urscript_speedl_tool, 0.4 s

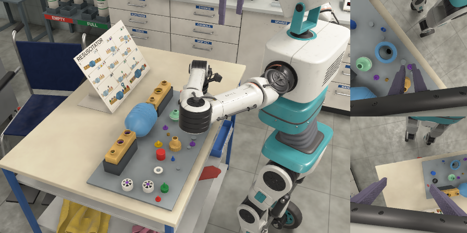R 235 601 1405, 0 100 0, -64 0 -77, 128. L 81 882 1011, 1 100 0, 62 0 -78, 20. Base. Camera 984, -1 64 77, 100 1 0

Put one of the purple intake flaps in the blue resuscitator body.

speedl(in_tool([0.000, 0.000, 0.000, 0.00, 0.00, 0.00]), a=5) # right
rq_move(0) # right
speedl(in_tool([-0.053, 0.004, 0.102, -0.01, -0.02, -0.52]), a=5) # left
rq_move(216) # left
set_base([0.000, 0.000, 0.000])
